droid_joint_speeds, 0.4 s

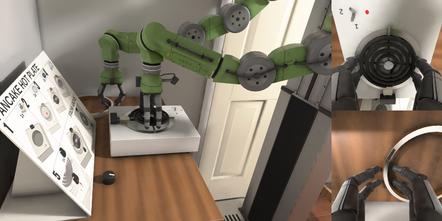R joints 8 41 10 36 146 106 137, 645 -277 871, 0 0 -100, 100 3 0, 27, tips 18 -22 146, 18 21 147, -18 22 147, -18 -22 147. L joints -27 17 34 54 128 137 64, 529 -33 936, -3 2 -100, 3 100 1, 114, tips 19 67 148, 18 -64 148, -18 -63 148, -18 63 148. Torso joints 793. Base. Camera 683 671 1315, -26 -86 -44, -97 24 10

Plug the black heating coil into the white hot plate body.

[0.00, 0.11, -0.11, -0.11, 0.06, -0.12, 0.06, 0.91, 0.000, 0.014, 0.000, 0.000, -0.019, 0.000, 0.000, -0.019, 0.000, 0.000, 0.016, 0.000, 0.02, 0.13, -0.10, -0.08, 0.06, -0.08, 0.04, 0.21, 0.000, 0.000, 0.000, 0.000, 0.000, 0.000, 0.000, 0.000, 0.000, 0.000, 0.000, 0.000, 0.000, 0.000, 0.000, 0.000]
